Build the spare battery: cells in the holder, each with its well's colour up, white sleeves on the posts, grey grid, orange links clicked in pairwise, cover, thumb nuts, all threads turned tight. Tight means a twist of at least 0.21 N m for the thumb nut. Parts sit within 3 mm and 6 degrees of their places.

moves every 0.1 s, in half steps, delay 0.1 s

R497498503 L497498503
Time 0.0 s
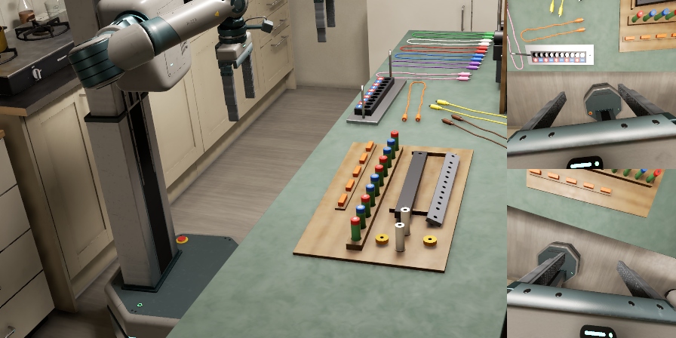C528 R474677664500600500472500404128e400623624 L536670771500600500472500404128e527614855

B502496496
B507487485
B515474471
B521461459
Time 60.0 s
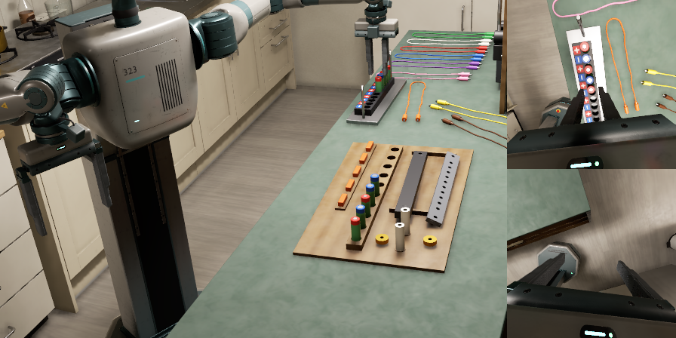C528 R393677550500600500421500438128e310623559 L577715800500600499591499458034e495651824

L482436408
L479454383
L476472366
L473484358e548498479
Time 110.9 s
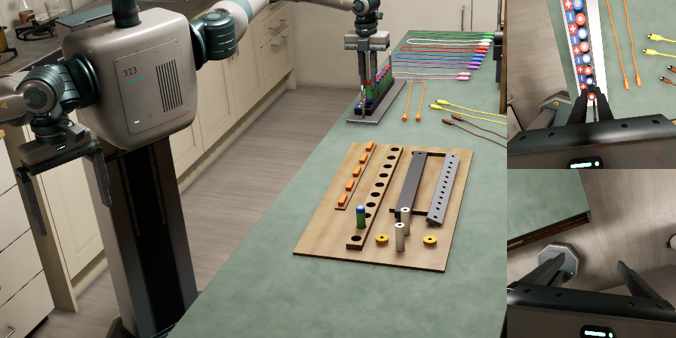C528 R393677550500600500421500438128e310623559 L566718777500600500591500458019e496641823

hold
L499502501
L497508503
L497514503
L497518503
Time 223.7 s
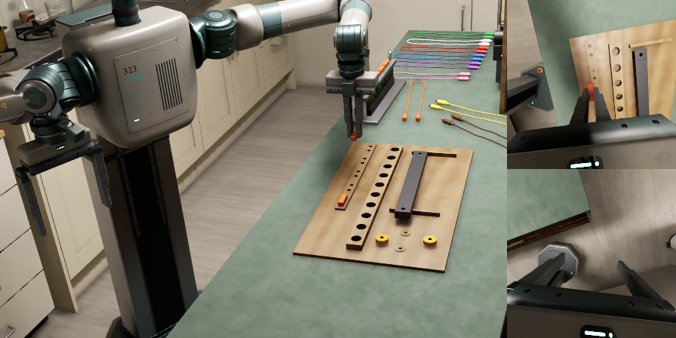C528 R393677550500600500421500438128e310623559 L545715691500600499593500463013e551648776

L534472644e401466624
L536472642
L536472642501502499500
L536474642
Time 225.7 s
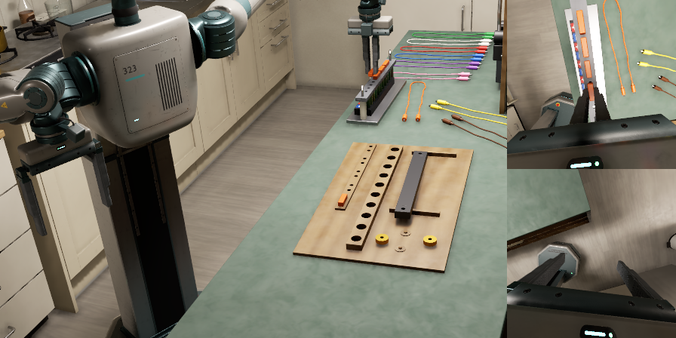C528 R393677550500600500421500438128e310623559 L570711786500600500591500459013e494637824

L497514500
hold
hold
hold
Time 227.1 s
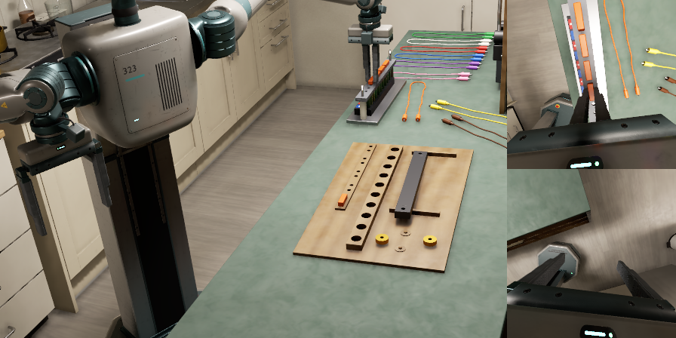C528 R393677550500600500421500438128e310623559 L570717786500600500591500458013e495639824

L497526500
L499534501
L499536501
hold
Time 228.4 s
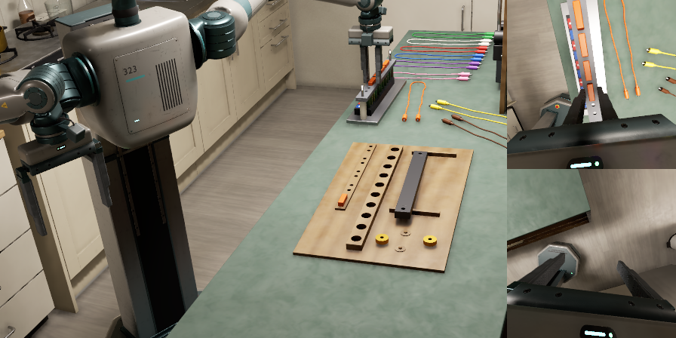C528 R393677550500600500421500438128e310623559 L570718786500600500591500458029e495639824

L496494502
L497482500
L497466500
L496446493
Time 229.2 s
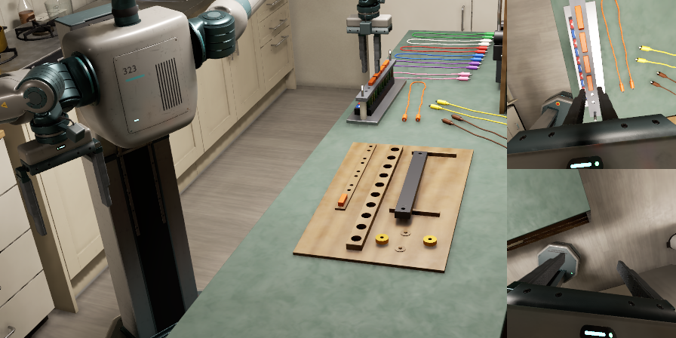C528 R393677550500600500421500438128e310623559 L569707781500600499591500458029e495637824

L462484369
L457498359500498500500
L456508355e570504467
L456512352e581510459
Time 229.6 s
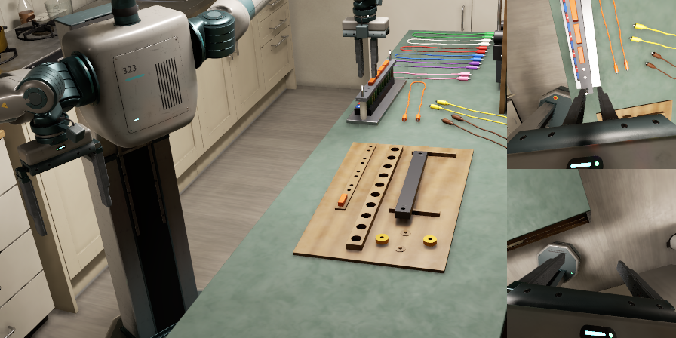C528 R393677550500600500421500438128e310622559 L563704761500600500591500459029e501636821

L456516352499498501500e594516448
L456516352e599520443
L456516352497498500500
L456516352497498500500
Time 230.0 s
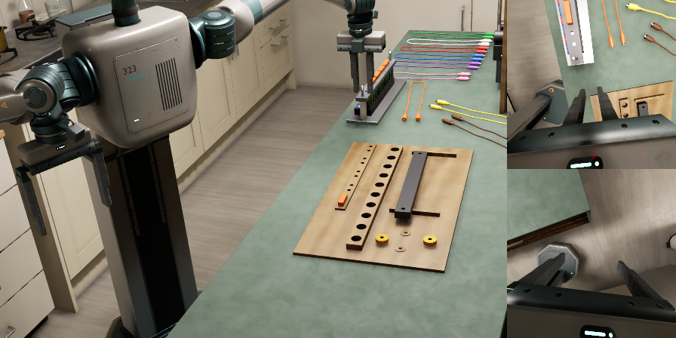C528 R393677550500600500421500438128e310623559 L557706737500600501592500460029e515638813

L454514351
L454514351499498501500
L456516352
L457516351500496500500
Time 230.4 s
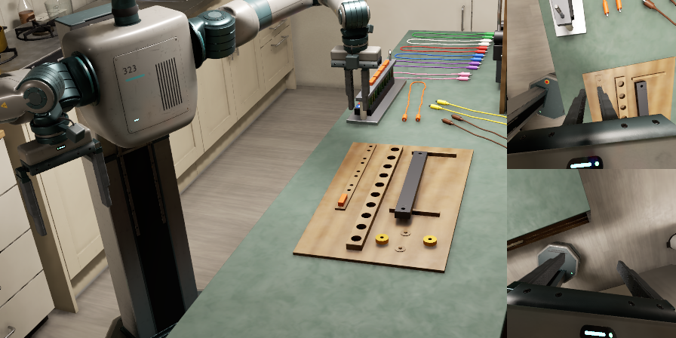C528 R393677550500600500421500438128e310622559 L550709714500600500592500461029e533641800

L456516352
L454516351
L456514352497498500500
L457514351497498500500e574530336
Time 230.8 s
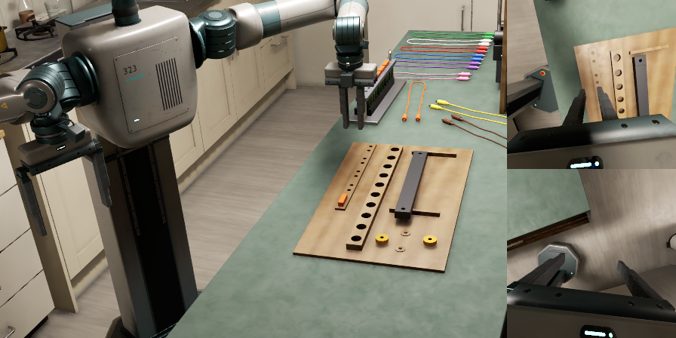C528 R393677549500600500421500438128e310622559 L544712690500600501593500462029e550647777

L456514352e561530329
L456516352e550528324
L457518354499498499500e539530329
L457530357e525534330
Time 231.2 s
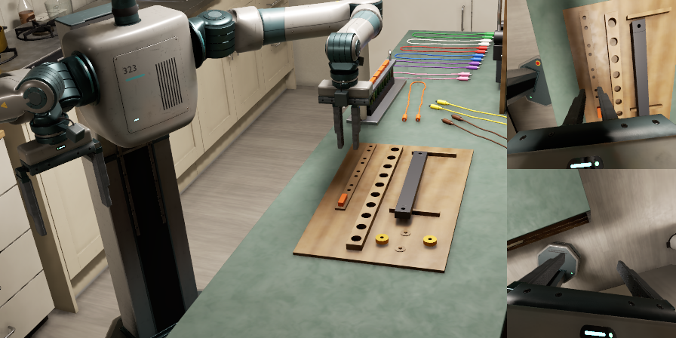C528 R393677549500600500421500438128e310622559 L537714667500600500593500463029e561652751

L459540364e513534341
L466554385497498500500
L473566413
L483566448
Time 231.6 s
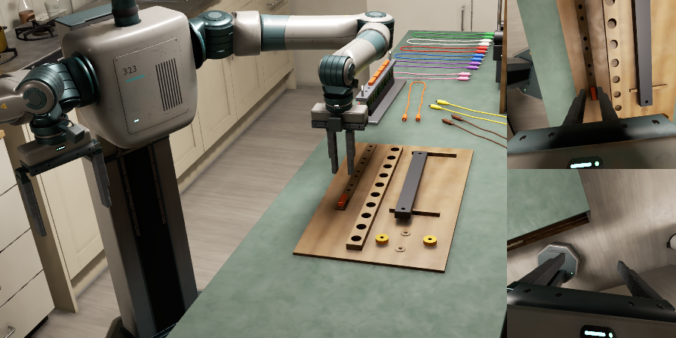C528 R393677549500600500421500438128e310623559 L532721646500600500593500464029e564657726

L491558475
L496538490
L499520499500500500500
hold
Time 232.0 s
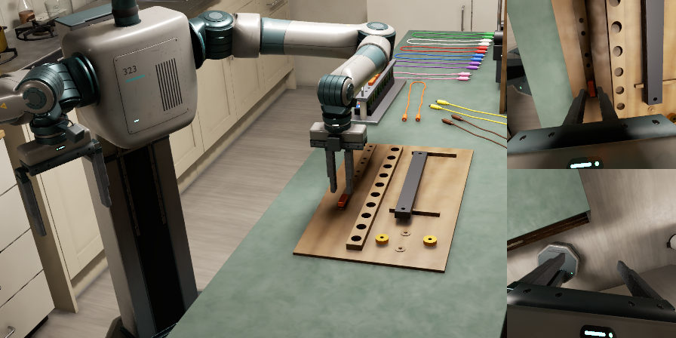C528 R393677549500600500421500438128e310623559 L530730641500600500594500465029e564663719

hold
hold
L499510501
L500522500
L500532500
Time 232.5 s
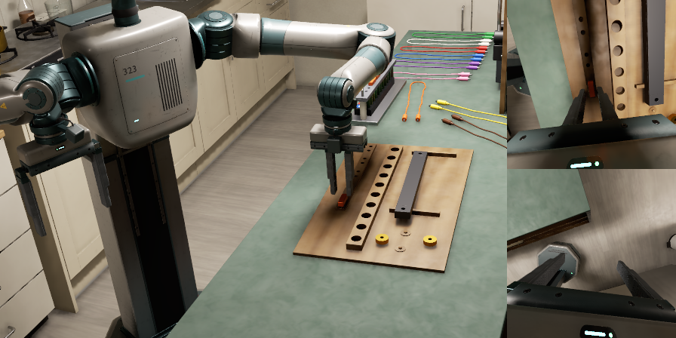C528 R393677549500600500421500438128e310623559 L530731640500600500593500465029e564663719

L499532501
L499522501
hold
hold
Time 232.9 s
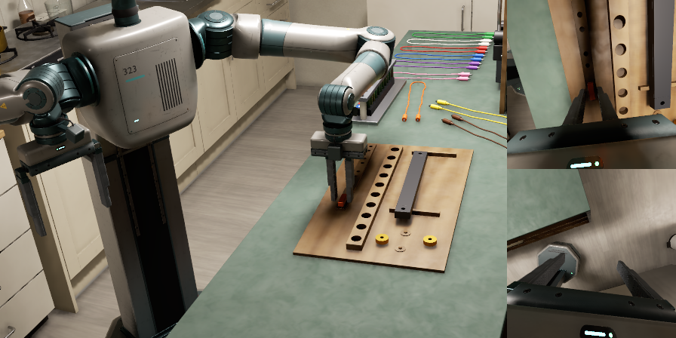C528 R393677549500600500421500438128e310623559 L530735640500600500593500465029e563666719

L500500503500500500471
hold
hold
hold
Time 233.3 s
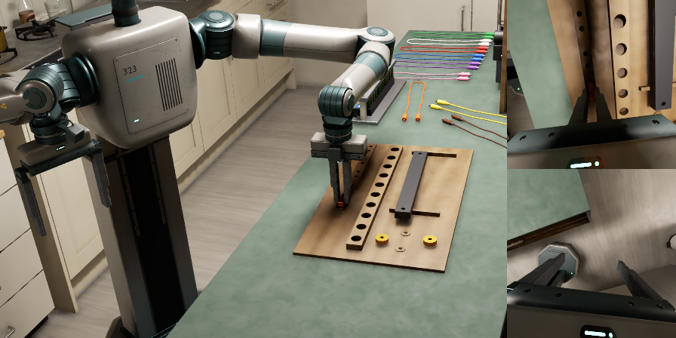C528 R393677549500600500421500438128e310623559 L530736640500600500593500464015e563666719

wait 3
L499484501
L500468506
L505444518
L509428537
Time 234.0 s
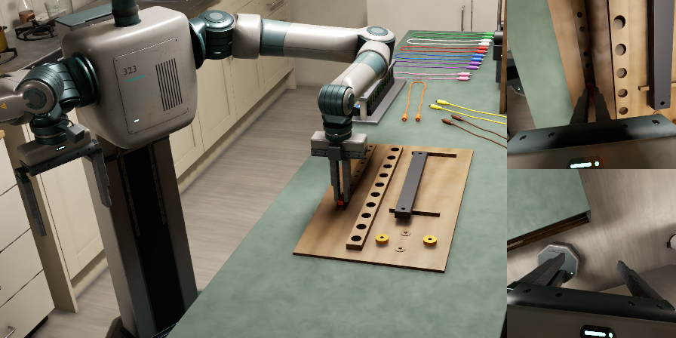C528 R393677549500600500421500438128e310623559 L530734640500600500593500464013e563665719

L517422569
L525428601500502500500
L530440625
L534454638
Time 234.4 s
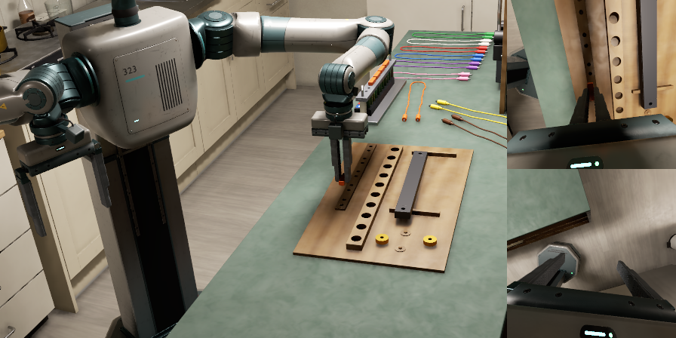C528 R393677549500600500421500438128e310623559 L532725647500600500593500464013e564659728

L536462642500502500500
L536468645
L534470646
L534472646501502501500
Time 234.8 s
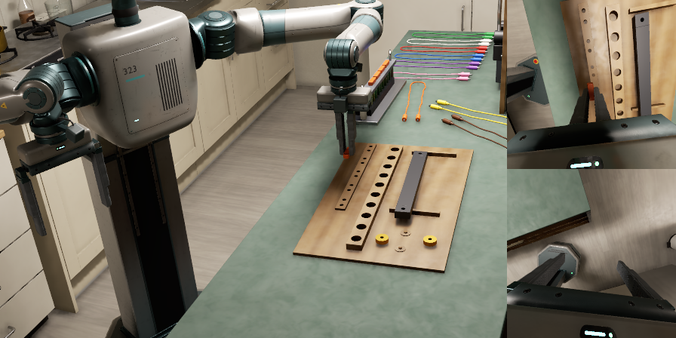C528 R393677550500600500421500438128e310623559 L538717670500600499593499463013e561653753

L537472646503502500500
L537472646503504500500
L537472646
L534472646e400462637
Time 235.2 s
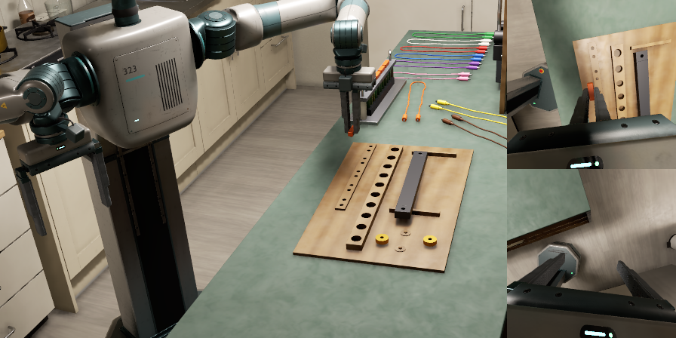C528 R393677550500600500421500438128e310623559 L544712693500600499593500462013e550647779

L534472646500502500500e391464625
L534472646500502500500e388472614
L536472645e386476604
L536474645e389478590
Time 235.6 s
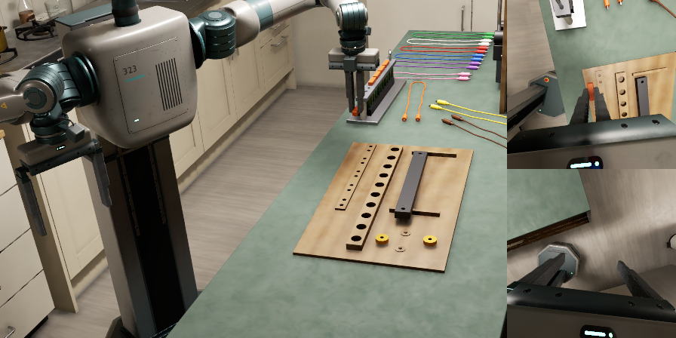C528 R393677550500600500421500438128e310623559 L550708716500600499592500461013e533641800

L536472645501502499500e391482579
L536472645e395484569
L536474648501504499500e399484559
L534476646e411490547
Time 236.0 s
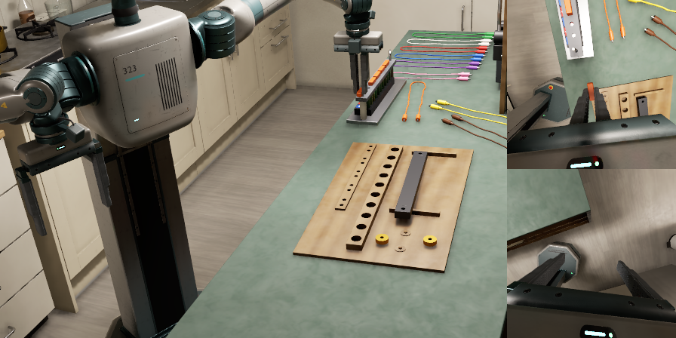C528 R393677550500600500421500438128e310623559 L556704739500600499592500460013e515638814

L534484646e417492540
L533496639e431498531
L530518620
L523536594501502499500
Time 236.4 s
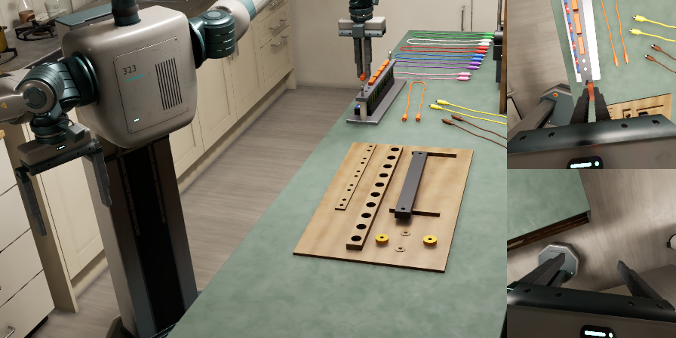C528 R393677550500600500421500438128e310623559 L562702761500600499591500459013e501636821

L514552563
L506556534
L502552516
L500542506
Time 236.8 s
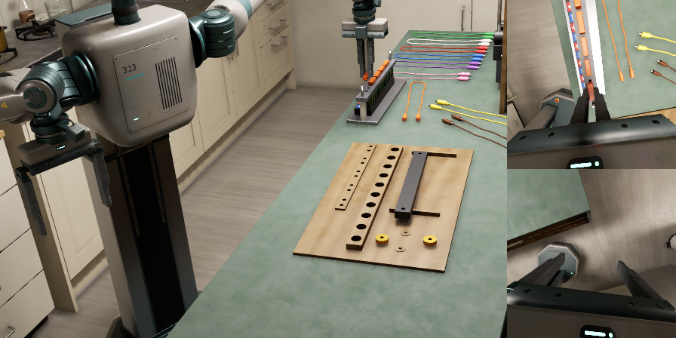C528 R393677550500600500421500438128e310622559 L565707773500600499591500458013e496637823

L497528503
L499516501
hold
hold
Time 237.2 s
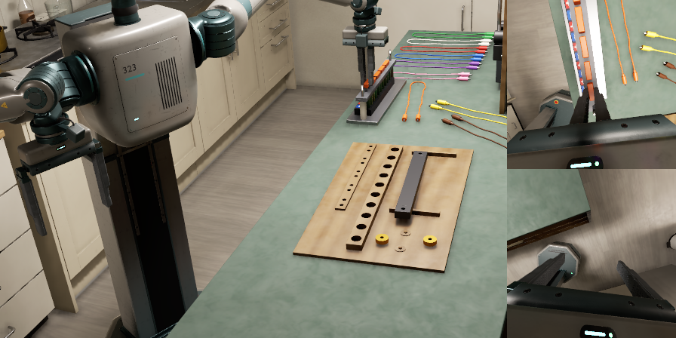C528 R393677550500600500421500438128e310622559 L565714774500600500591500458013e496637823

hold
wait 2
L496502499e500506500
L494508497e500510500
L494512497
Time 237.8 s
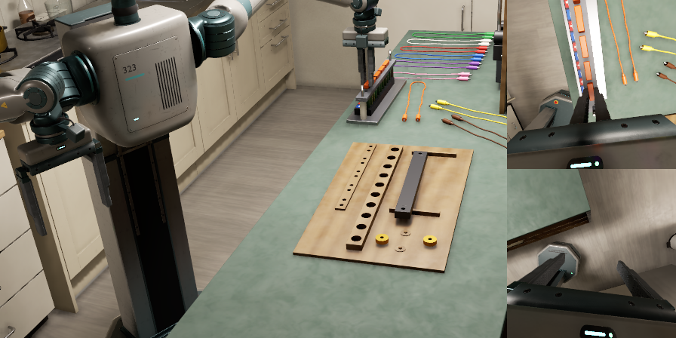C528 R393677550500600500421500438128e310622559 L565715774500600500591500458013e496638823

L497514500
L497518500
L499524501
L499528501
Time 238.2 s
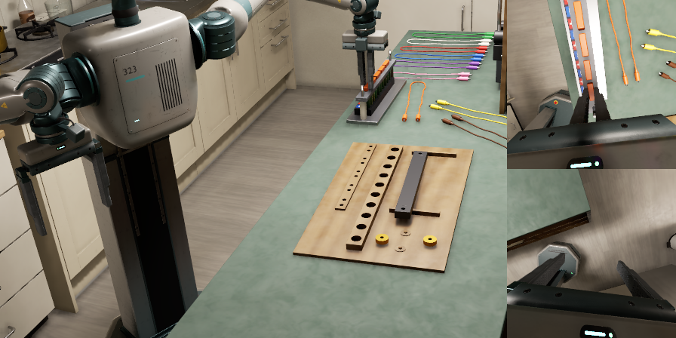C528 R393677550500600500421500438128e310623559 L565717774500600500591500458013e496639823

L499536501
hold
hold
L499536501
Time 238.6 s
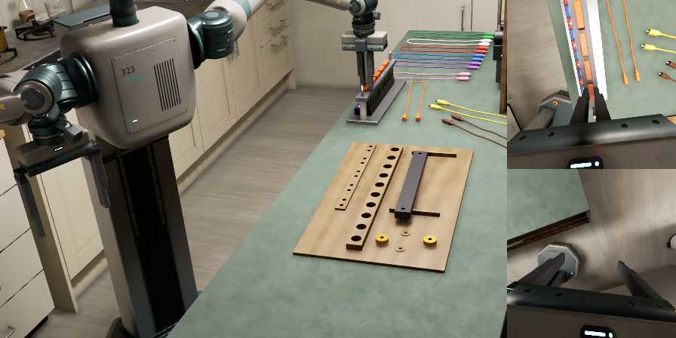C528 R392677549500600500421500438128e310623559 L564717774501600500591499458013e496639823

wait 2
L499518501
L499504501
L499500501
L499498501500500503516
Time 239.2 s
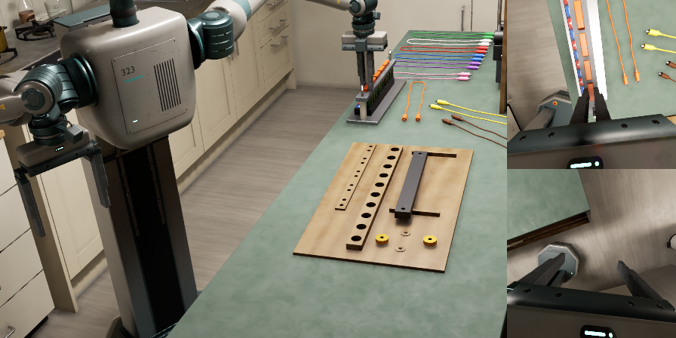C528 R393677549500600500421500438128e310623559 L565717774501600500591499458013e496639823

hold
hold
hold
L499496501
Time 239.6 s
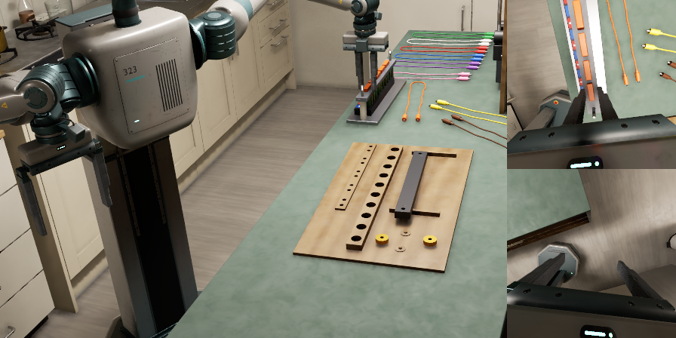C528 R393677550500600500421500438128e310623559 L565718774500600500591500458029e497638823

L499484501e499506501
L499468499
L497446494
L498430484
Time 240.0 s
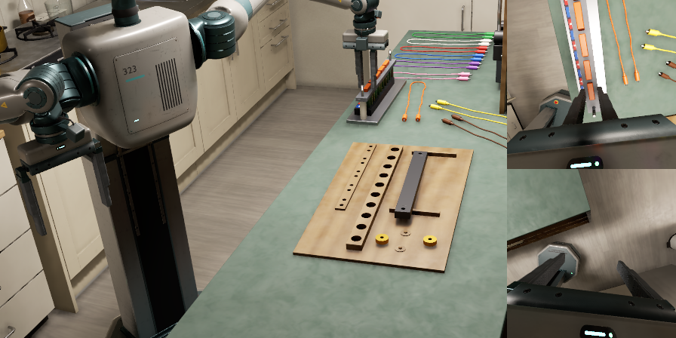C528 R393677550500600500421500438128e310623559 L565716774500600500591500458029e496638823

L501430459
L503440428500498500503
L503460395e571502469
L506478373500496500500e587506458
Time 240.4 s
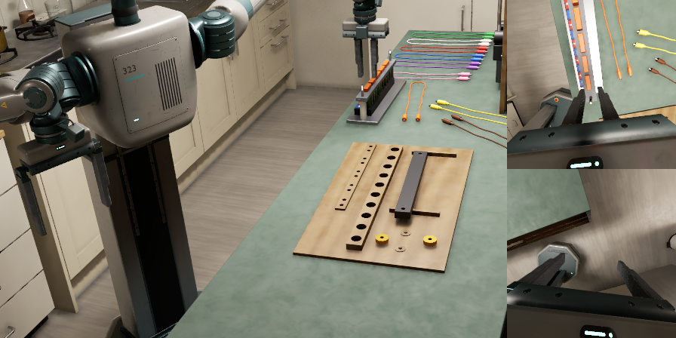C528 R393677550500600500421500438128e310622559 L565705768500600500591500458031e499636822

L505494358e601512447
L505506353499496501503e609518438
L505512350
L505514350497496500500
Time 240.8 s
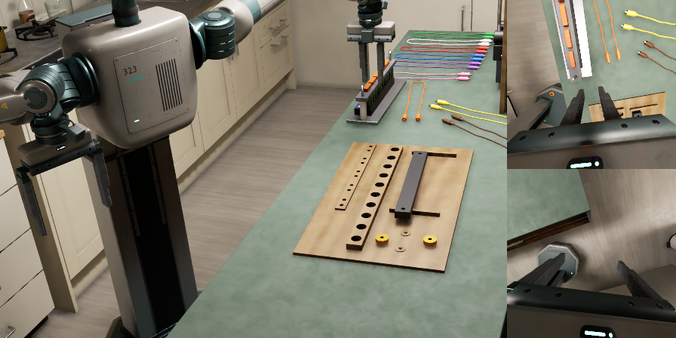C528 R393677550500600500421500438128e310623559 L566703747500600500592500460035e514638814

L505516350
L504516351499496499504
L505516350e605530393
L505516350
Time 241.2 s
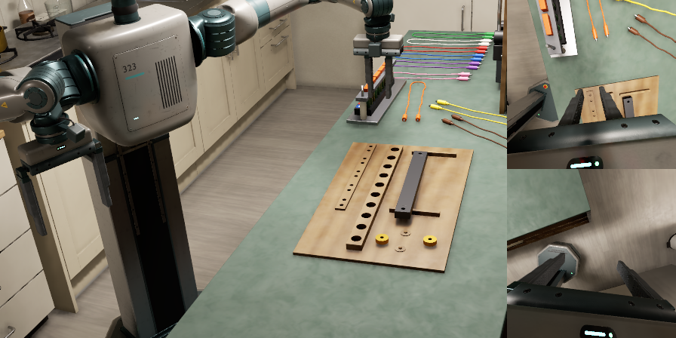C528 R393677550500600500421500438128e310622559 L568706724500600500592500462039e532640801

L505516350497496500500
L505514350497496500503
L505514350
L505514350499496499500
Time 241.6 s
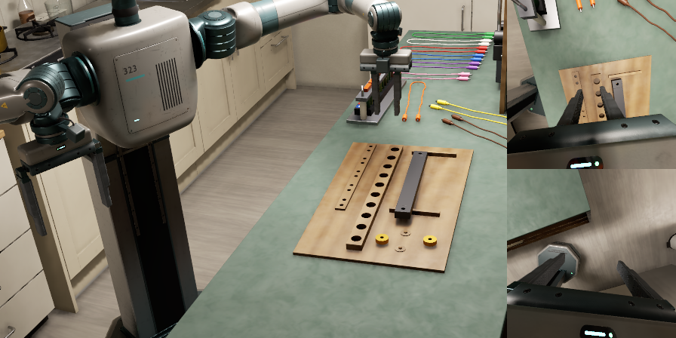C528 R393677549500600500421500438128e310623559 L569709700500600499593500464042e547645783

L505514350
L505516350499496499504
L504518351e548524355
L505522353497496500500e539520352
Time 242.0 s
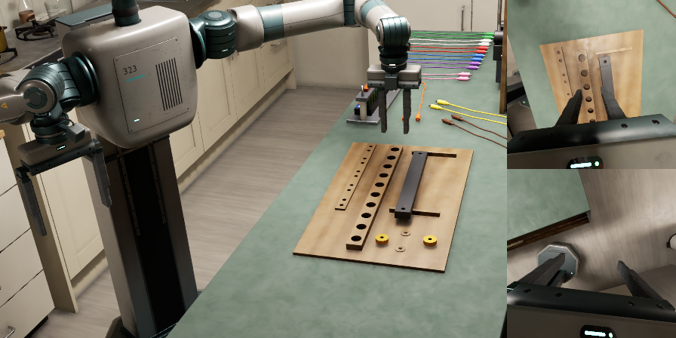C528 R393677549500600500421500438128e310623559 L570711676500600499594500465046e558650761

L504530357e529522359
L504540366499496499500e521524365
L503552390
L502560416499498499503
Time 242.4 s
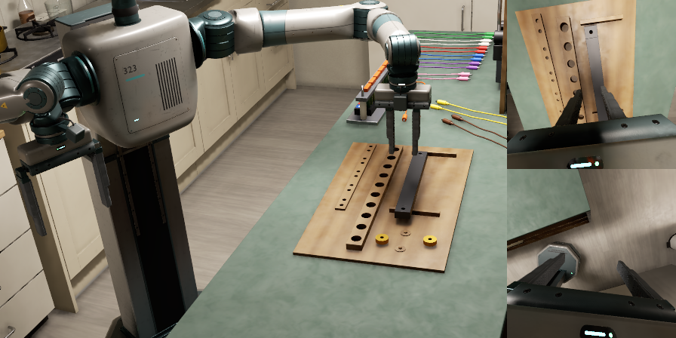C528 R393677549500600500421500438128e310622559 L571715656499600499594501467046e564654739

L503558450
L502550474
L500534492
hold
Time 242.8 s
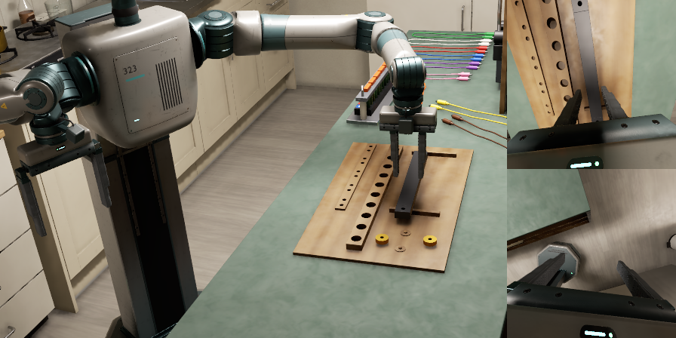C528 R393677549500600500421500438128e309622559 L572725642499600499595500468049e564658728

hold
L499502501
hold
hold
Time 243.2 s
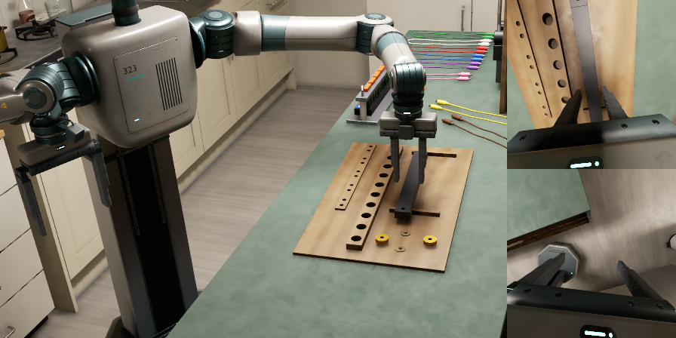C528 R393677549500600500421500438128e309622559 L572727642500600498595500468049e564659728

hold
L499518499
L500538497
L500550497
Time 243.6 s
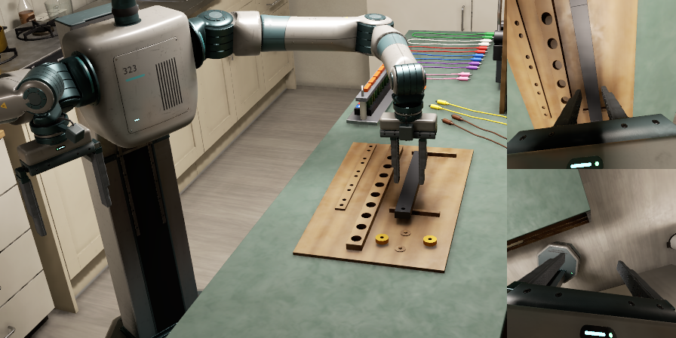C528 R393677550500600500421500438128e309622559 L572729642500600498595500468049e564659728

L501548499
L500534500
hold
hold
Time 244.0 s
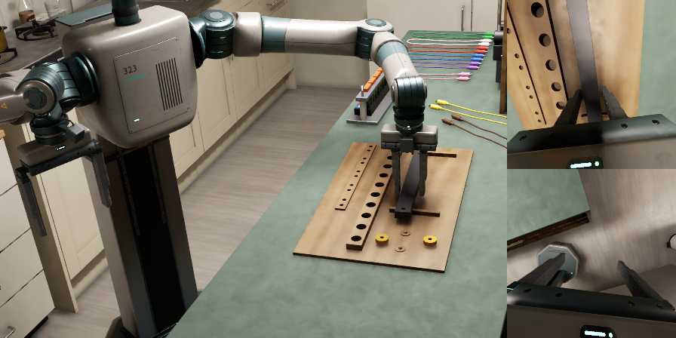C528 R393677549500600500421500438128e310622559 L572736641499600498595500468049e564662727

L499500501500500500460
L499498501500500500460
L499498501500500500465
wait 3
L499484501
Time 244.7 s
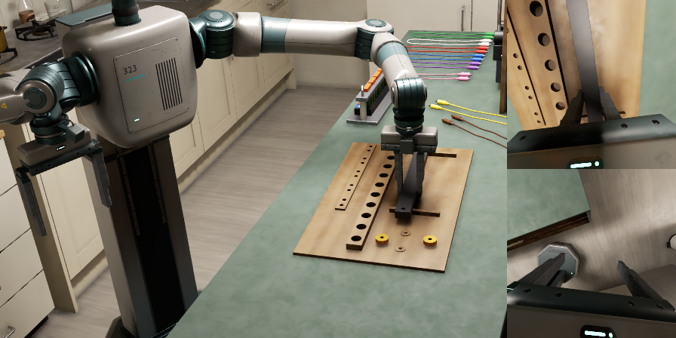C528 R393677549500600500421500438128e310622559 L572737641499600498595500468035e564663727

L500468503
L500446511
L499430524
L498422554500502500500
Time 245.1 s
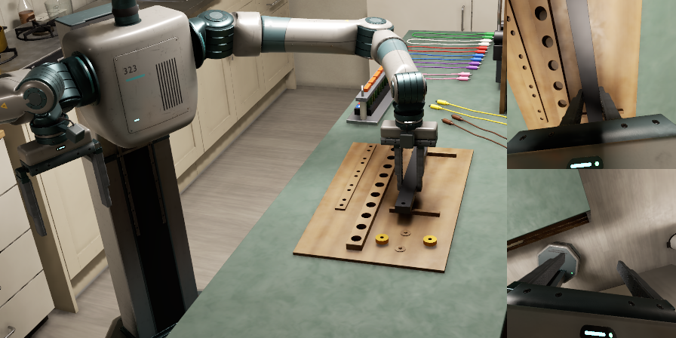C528 R393677549500600500421500438128e309622559 L572732642500600498595500468035e564662728

L498422586
L498430617500504500500
L497442639
L499454649501504501500
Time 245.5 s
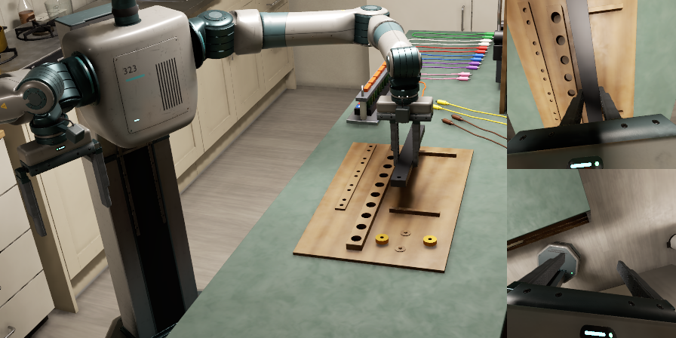C528 R393677549500600500421500438128e309622559 L572720655500600498594499467035e563656739

L498462653
L498468656
L498468656503502500500
L496468657503504500500
